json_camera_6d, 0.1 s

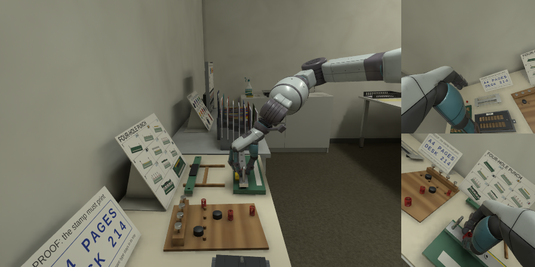R 169 145 993, 3 96 27, -100 5 -5, 7, tips 22 43 153, 34 71 155, 9 71 154. L 106 -217 358, 4 96 26, 98 -9 18, 119, tips 22 14 152, 30 -130 154, 6 -130 154. Camera 479, -4 -96 -26
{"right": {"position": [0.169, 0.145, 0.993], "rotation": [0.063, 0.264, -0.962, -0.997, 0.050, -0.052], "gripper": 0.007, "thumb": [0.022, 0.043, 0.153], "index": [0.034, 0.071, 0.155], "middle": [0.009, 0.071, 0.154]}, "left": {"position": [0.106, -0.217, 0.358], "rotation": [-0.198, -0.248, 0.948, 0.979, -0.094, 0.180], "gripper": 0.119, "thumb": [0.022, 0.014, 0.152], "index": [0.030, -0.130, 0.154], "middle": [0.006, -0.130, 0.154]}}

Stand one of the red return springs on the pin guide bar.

{"right": {"position": [0.168, 0.146, 0.993], "rotation": [0.064, 0.265, -0.962, -0.997, 0.052, -0.051], "gripper": 0.000, "thumb": [0.024, 0.048, 0.152], "index": [0.032, 0.067, 0.154], "middle": [0.009, 0.070, 0.153]}, "left": {"position": [0.105, -0.217, 0.358], "rotation": [-0.198, -0.248, 0.948, 0.979, -0.094, 0.180], "gripper": 0.119, "thumb": [0.022, 0.014, 0.152], "index": [0.030, -0.130, 0.154], "middle": [0.006, -0.130, 0.154]}}
